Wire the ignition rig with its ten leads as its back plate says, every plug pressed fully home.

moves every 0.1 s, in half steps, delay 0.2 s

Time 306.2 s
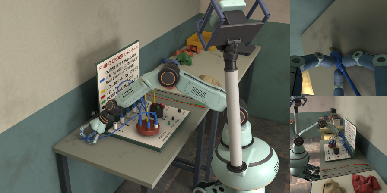C528 R419761618434575492575566502017t500484633i515506632m485509633e530663613

Rt500507497i493498496m506497495
Rt500512494i487495491m512494490
Rt500513492i482492487m516491487
Rt500509494i484493488
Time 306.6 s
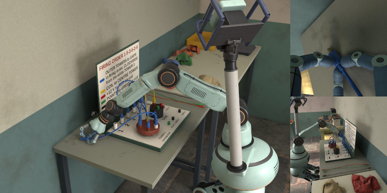C528 R419761618434575492575566502014t500483632i513505632m488506632e529663613

Rt500506498i484493487m516492487
Rt500505499i484494488m516494488
hold
Rt500506499
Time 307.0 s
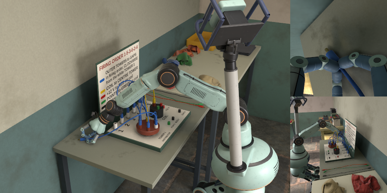C528 R419762618434575492575566501004t500492626i511502630m489503631e529663613

Ri483494487m517493486
hold
hold
hold
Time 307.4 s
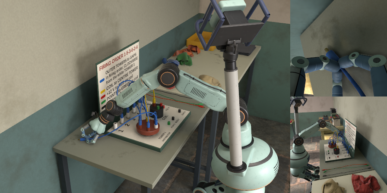C528 R419762618434575492575566501003t500494627i511502631m489503632e529663613

R499482499
R499462499
R503440491504496499500t500505498m517493487
R510430481511492494500
